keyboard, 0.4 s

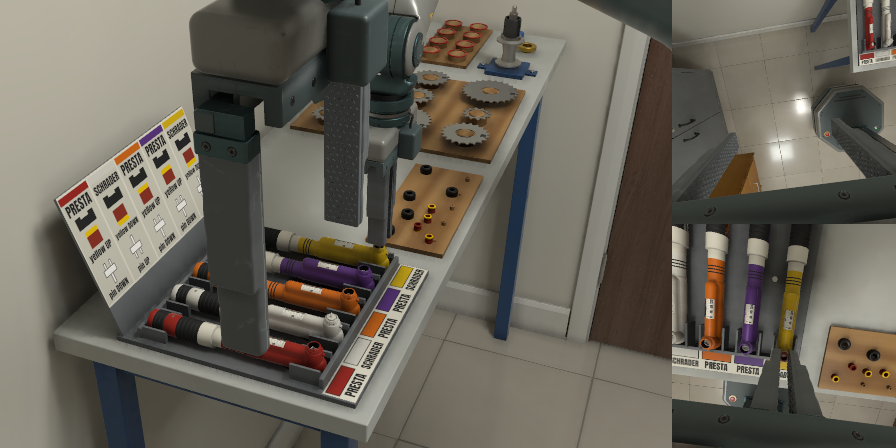R 63 621 980, 0 100 0, 38 0 93, 10. L -19 290 426, 0 100 0, 38 0 92, 128. Base. Camera 1542, 0 53 85, 100 -1 0

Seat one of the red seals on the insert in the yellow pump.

R> f4 e16 x10
